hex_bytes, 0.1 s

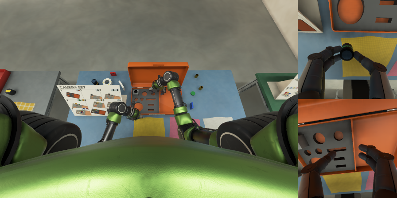R 67 827 379, 0 100 -1, 100 -1 -4, 55, tips 0 -37 145, 12 36 147, -12 36 147. L -100 826 175, 0 100 0, 100 0 -7, 26, tips 0 22 145, 12 -21 146, -12 -20 146. Base. Head 0 69. Camera 939, 0 93 36, 100 0 0

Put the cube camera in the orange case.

80991C80B80A8018238E880080080080080080080080080083681B804800800800EA1800800800800800800800800800800800800800800
